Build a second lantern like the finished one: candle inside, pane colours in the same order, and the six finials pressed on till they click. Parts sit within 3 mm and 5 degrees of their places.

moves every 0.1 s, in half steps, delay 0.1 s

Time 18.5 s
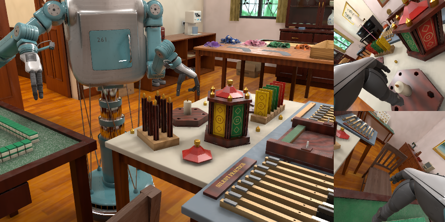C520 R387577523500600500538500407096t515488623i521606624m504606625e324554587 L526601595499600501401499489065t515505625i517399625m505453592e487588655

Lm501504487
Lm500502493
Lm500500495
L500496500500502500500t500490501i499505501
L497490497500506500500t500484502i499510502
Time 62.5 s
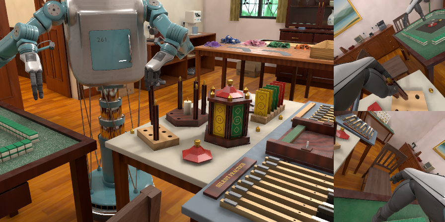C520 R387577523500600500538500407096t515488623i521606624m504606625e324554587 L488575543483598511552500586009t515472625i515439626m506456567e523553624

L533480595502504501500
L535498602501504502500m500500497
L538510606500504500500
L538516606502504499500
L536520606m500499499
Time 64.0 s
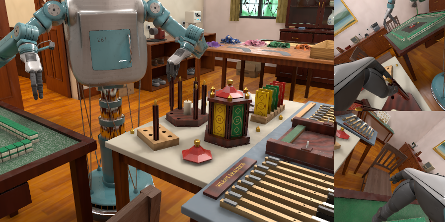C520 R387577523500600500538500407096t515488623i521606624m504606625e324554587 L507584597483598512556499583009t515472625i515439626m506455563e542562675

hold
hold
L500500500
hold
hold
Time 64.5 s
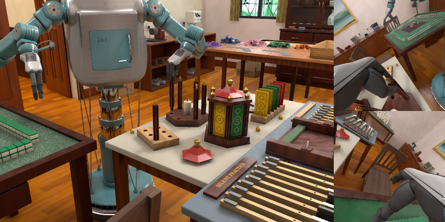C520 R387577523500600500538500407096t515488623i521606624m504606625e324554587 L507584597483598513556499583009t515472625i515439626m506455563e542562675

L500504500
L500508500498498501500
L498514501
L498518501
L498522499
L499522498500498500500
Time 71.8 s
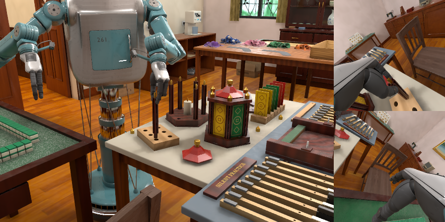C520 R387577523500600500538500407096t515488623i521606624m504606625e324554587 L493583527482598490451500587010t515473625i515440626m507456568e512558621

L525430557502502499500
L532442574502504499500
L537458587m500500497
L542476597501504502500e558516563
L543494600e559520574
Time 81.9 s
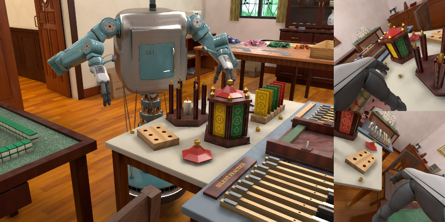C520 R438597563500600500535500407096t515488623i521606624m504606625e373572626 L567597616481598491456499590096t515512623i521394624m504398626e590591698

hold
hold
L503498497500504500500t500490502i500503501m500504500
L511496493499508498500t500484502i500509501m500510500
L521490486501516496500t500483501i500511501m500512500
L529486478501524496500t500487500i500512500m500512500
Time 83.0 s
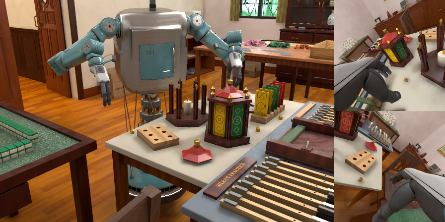C520 R438597563500600500535500407096t515488623i521606624m504606625e373572626 L579592608485599499488499599048t515481624i521418626m504419625e598581692

L545480467498538492500t500499500i500512500m500512500
L545480467498536492500t500498500i500506500m500505500
L547482467498536492500t500498500i500505500m500505500
L547482467498538492500t500496499i500502499m500500499
L546486469498538492500t500499500i500502500m500502500
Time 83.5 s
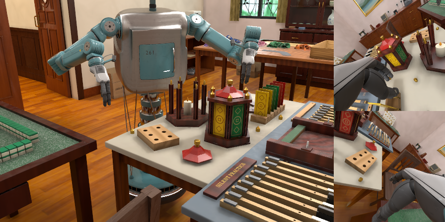C520 R438597563500600500535500407096t515488623i521606624m504606625e373572626 L592587599491600502522500598029t515475625i521431626m504431625e601572682

L546490469498538492500t500498500i500502500m500501500
L545496467496536493500t501495499i500504499m500502500
L544506470496534493500t500499500i500501500m500501500
L539518473496532493500t500501500
L530530480497526495500
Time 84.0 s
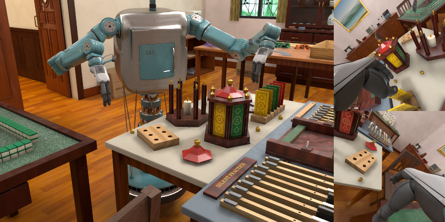C520 R438597563500600500535500407096t515488623i521606624m504606625e373572626 L604586591498600502552500585023t515471624i521434625m504433625e599563671

L523534486497518497500
L514530490498510499500i500499500
L509520494499504498500
L502512499499502498500
L500504500
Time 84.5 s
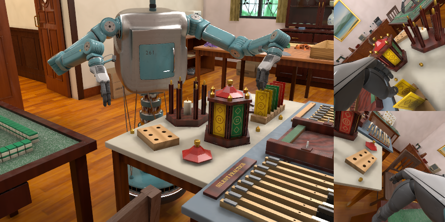C520 R438597563500600500535500407096t515488623i521606624m504606625e373572626 L608593588500600500562500579026t515473624i521433625m504433625e597562667

hold
hold
hold
L500514500t500498500i500503500m500502500
L498530501t500496500i500505500m500505500
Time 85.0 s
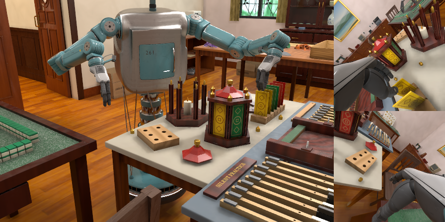C520 R438597563500600500535500407096t515488623i521606624m504606625e373572626 L608594588500600500562500578025t515473624i521433625m504433625e597562667

L498540501
L500538500t500496500i500505500m500505500
L500530500t500497500i500505500m500505500
L500518500t500497500i500505500m500505500
L501508502t500497500i500505500m500505500
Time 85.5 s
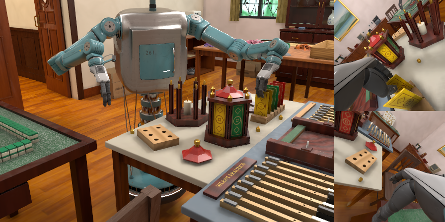C520 R438597563500600500535500407096t515488623i521606624m504606625e373572626 L608602588500600500562500578012t515468624i521441626m504441625e596566668

Lt500496500i500505500m500505500
Lt500496500i500506500m500505500
Lt500496500i500506500m500505500
Lt500496500m500505500
Lt500496500
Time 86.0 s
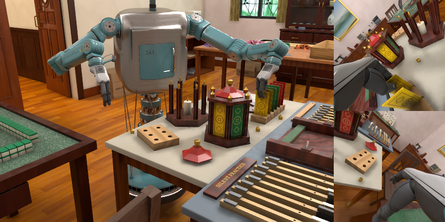C520 R438597563500600500535500407096t515488623i521606624m504606625e373572626 L608602588500600500562500578001t515463625i521448626m504448626e596566668

Lt500497499i500503499m500500499
L500498500t500493497i500505497m500501498
L500490500t501492497i500506497
L500474500t501491498i500506498m500504499
L498456501t501492498
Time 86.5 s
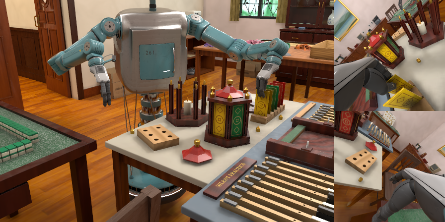C520 R438597563500600500535500407096t515488623i521606624m504606625e373572626 L608600588500600500562500578000t515462624i522448625m504447625e597565668

L490436501500502500500
L482418503501504502500
L469410506501506502500
L454410508501510502500
L437416510501512504500
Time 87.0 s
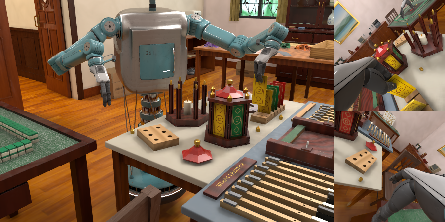C520 R438597563500600500535500407096t515488623i521606624m504606625e373572626 L602580590499600500566501576000t516462624i522449626m504448626e598559667

L423426514501516504500
L411436517501518504500
L405446517502518506500e496492491
L401452518502518506500e497488490
L399456518502520506500e497484490
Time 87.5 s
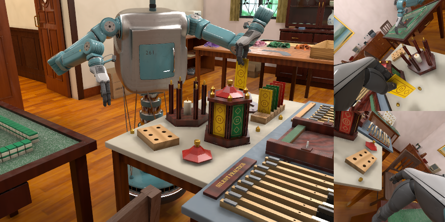C520 R438597563500600500535500407096t515488623i521606624m504606625e373572626 L579563594496600501576503565000t516462624i522449626m504448626e597557664

L397458519502520506500e494482485
L397458519502520508500e486486477
L399464518502520508500e485484475
L405474515502520506500e486484479
L417488514502516506500e485492481
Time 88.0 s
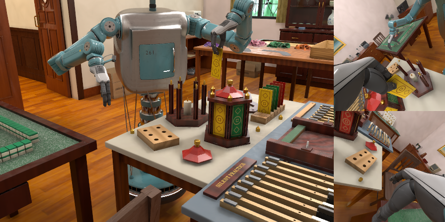C520 R438597563500600500535500407096t515488623i521606624m504606625e373572626 L550553599492600503587506549000t516462624i522449626m504448626e594552658

L435500511501512504500
L454508508501508504500
L474510505501506502500
L488508503
L496504501
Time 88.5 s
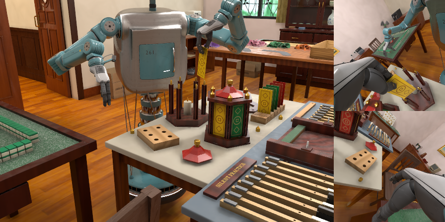C520 R438597563500600500535500407096t515488623i521606624m504606625e373572626 L541555601490599504590507544000t516462624i522449626m504448626e591554656

hold
hold
hold
L500500500
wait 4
L498500501
L497502503
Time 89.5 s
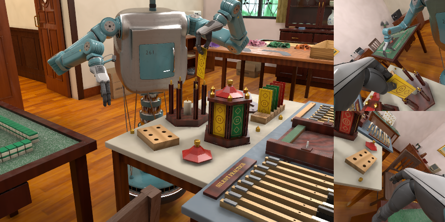C520 R438597563500600500535500407096t515488623i521606624m504606625e373572626 L541555601490599504590507544000t516462624i522449626m504448626e591554656

L497510503
L501518502
L500524500
L500522500
L500518500
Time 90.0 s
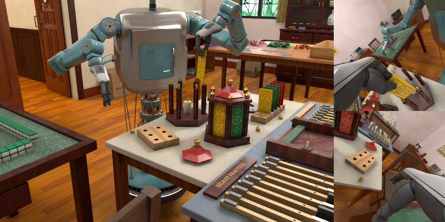C520 R438597563500600500535500407096t515488623i521606624m504606625e373572626 L541559601490599504590507544000t516462624i522449626m504448626e592557658

L500514500
L500508500
L500504500
L501502498
L502504493
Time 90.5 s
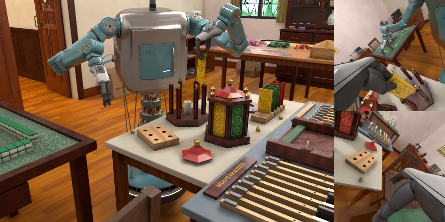C520 R438597563500600500535500407096t515488623i521606624m504606625e373572626 L541561601490599504590507544000t516462624i522449626m504448626e592558658

hold
L501502498
L499504502498500499500
L497506505497500497500
L494508508495500495500
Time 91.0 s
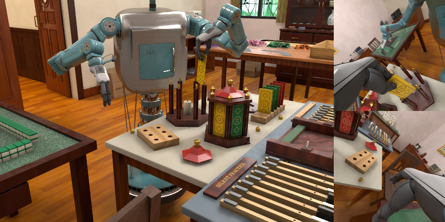C520 R438597563500600500535500407096t515488623i521606624m504606625e373572626 L541562600491600503590507544000t516462624i522449626m504448626e592558658

L492510510493500496500
L493512512492500494500
L493510512492500494500
L494506508
L497502503498500499500
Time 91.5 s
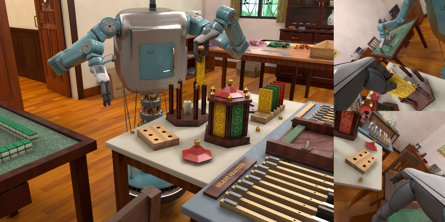C520 R438597563500600500535500407096t515488623i521606624m504606625e373572626 L539565603496600497590505543000t516462624i522449626m504448626e593561661

hold
hold
L502514499
L502532499t501494498i499505498
L500554500m500502498
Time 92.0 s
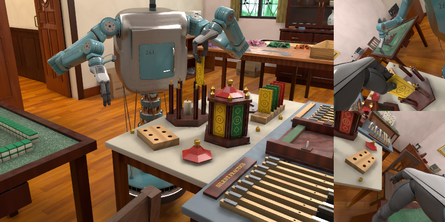C520 R438597563500600500535500407096t515488623i521606624m504606625e373572626 L539567603496600497590505543000t516462624i522449626m504448626e593562662

L500568500t501495499i499504499m500502499
L500576500t501495499i499503499m500501499
L500578500t501496499
L502576499
L502572499t500495498
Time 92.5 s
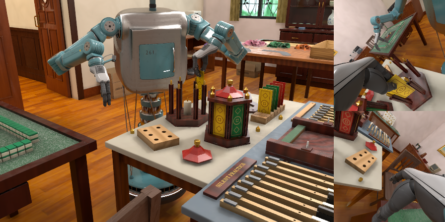C520 R438597563500600500535500407096t515488623i521606624m504606625e373572626 L539585603496600497590505543000t516464625i521450625m504448625e593572669

L500560500i500501500
L500544500t500495499
L500524500
hold
hold
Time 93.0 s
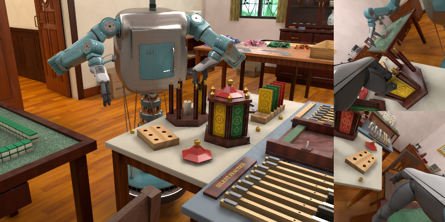C520 R438597563500600500535500407096t515488623i521606624m504606625e373572626 L539597603496600496590505543000t515464625i521450626m504448625e592576672

L500500500t500497499
L500498500t500499500i500501500m500501500
Lt500501500i500499500m500499500
Lt500501500
Lt500502500i500498500m500497500
Lt500503500i500497500m500497500
Lt500505500i500493500m500493500
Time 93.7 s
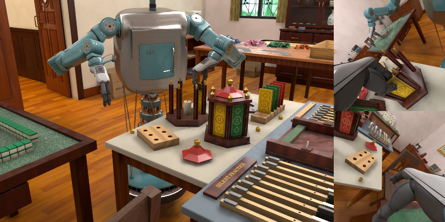C520 R438597563500600500535500407096t515488623i521606624m504606625e373572626 L539596603496600497590505543005t515466625i521447626m504446625e592576672

Lt500506499i500489500m500491500
Lt500502499m500493500
hold
L500498500m500498500
L500492500t500504500i500495500m500495500
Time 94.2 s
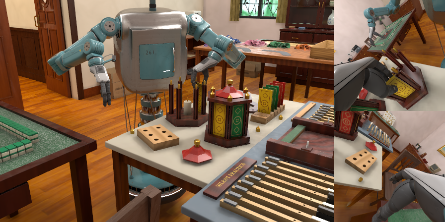C520 R438597563500600500535500407096t515488623i521606624m504606625e373572626 L539596603496600497590505543018t515470624i521437626m504438625e592576672

L502482499t500504500
L504464499
L510446499500498500500i500499500
L524432498500494500500
L543430497500492500500
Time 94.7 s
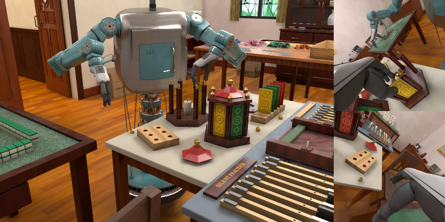C520 R438597563500600500535500407096t515488623i521606624m504606625e373572626 L541588603496600497590505544026t515474624i521432626m504433625e594571669

L565440495502490499500
L583456493501486498500
L596478489501484498500
L603496490502482499500
L607510491502480499500
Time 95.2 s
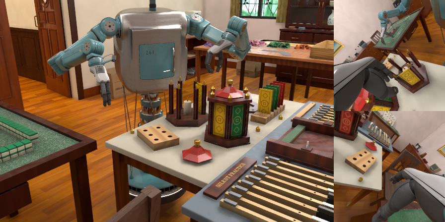C520 R438597563500600500535500407096t515488623i521606624m504606625e373572627 L561576601497600497584504554026t515474624i521433626m504433625e600564673

L609518490501480498500
L609520490501482498500
L607522491501482498500
L607522491501482498500
L605526489501482498500
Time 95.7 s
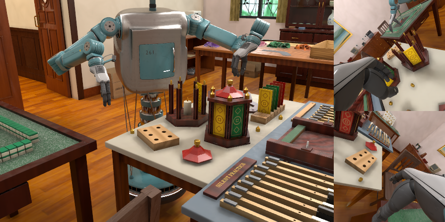C520 R438597563500600500535500407096t515488623i521606624m504606625e373572627 L589581598498600498573502568026t515474624i521433626m504433625e604561678

L599530491501482498500
L587536492501484498500
L569538494501488498500
L548538496501492498500
L530528496501494498500
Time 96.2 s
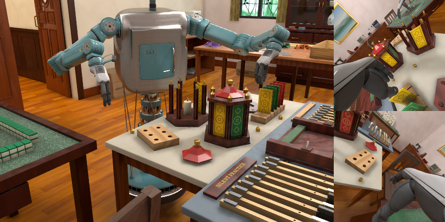C520 R438597563500600500535500407096t515488623i521606624m504606625e373572626 L611589596499600500564501577026t515474624i521433626m504433625e604559676

L514518498
L506508498
hold
hold
hold
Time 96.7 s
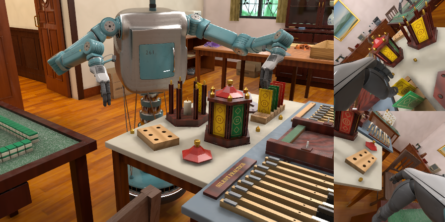C520 R438597563500600500535500407096t515488623i521606624m504606625e373572626 L614593596500600500562500578026t515474624i521433626m504433625e603559675

L498514501t500497500i500504499m500503500
L498530501t500495500i500506499m500505500
L498538501i500506500
L500538500t500496500m500505500
L500530500t500497500i500504500m500505500
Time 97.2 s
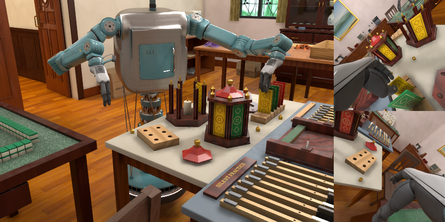C520 R438597563500600500535500407096t515488623i521606624m504606625e373572626 L614600596500600500562500578016t515469624i521438625m504438625e602562676

L500518500t500497500i500505500m500505500
L500508500t500496500i500505500m500505500
Lt500496500i500505500m500505500
Lt500496500i500505500m500505500
Lt500496500i500505500m500505500
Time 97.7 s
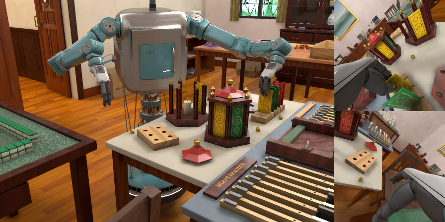C520 R438597563500600500535500407096t515488623i521606624m504606625e373572626 L614602596500600500562500578004t515464624i521445626m504445625e602563676

Lt500496500i500505500m500504500
Lt500499500i500502500m500501500
Lt500495498i500503498m500501499
L500498500t501492497i499505497m501502498
L500490500t501491497i500503498
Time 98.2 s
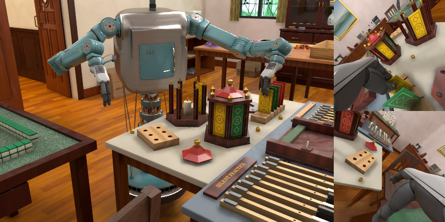C520 R438597563500600500535500407096t515488623i521606624m504606625e373572626 L614602596500600500562500578000t515464624i521450625m504448625e602563676

L498474501t501489497i500503498m500503499
L496454501
L490434501498502501500
L483416498
L468406498500504500500
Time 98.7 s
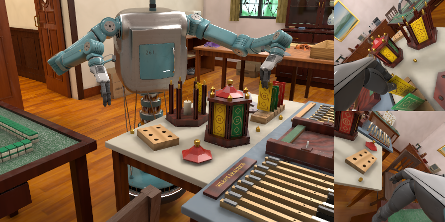C520 R438597563500600500535500407096t515488623i521606624m504606625e373572626 L612589596500600499563501578000t515463625i521450625m504449625e604559676

L452406498500506500500e509468494
L435412498498508499500
L425420497498510501500
L412430496498512501500
L403440494498512501500
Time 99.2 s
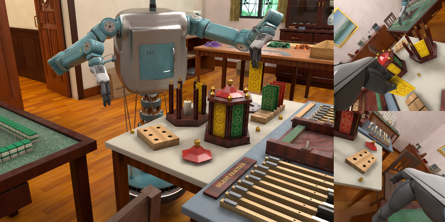C520 R438597563500600500535500406096t515488623i521606624m504606625e373573626 L595567595501600498569501573000t515463625i521450625m504449625e604553672

L400448495496512501500
L396452496496514501500
L393456495496514501500
L391462495498514501500
L389466496498514501500
